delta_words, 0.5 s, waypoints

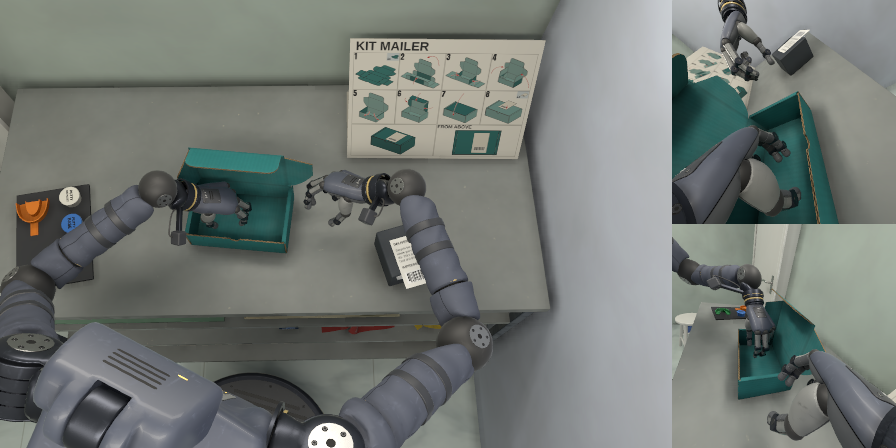R -16 1187 491, -39 89 -22, -75 -17 63, 45, tips 15 17 125, 24 77 125, 7 76 125, -10 40 66, -21 39 59. L -231 1265 499, 0 100 -1, -97 0 -25, 45, tips 15 -17 124, 24 -77 126, 6 -77 125, -10 -40 66, -22 -39 60. Base. Camera 1314, 1 93 36, 100 -1 0

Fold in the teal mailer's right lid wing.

R left 1 open 1t500500500i500500500m500501500l500500500 L right 1 down 49 away 6 tipaway 1 cw 1 open 1t500501500i500499500m500499500r500500500l500500499 B500500500
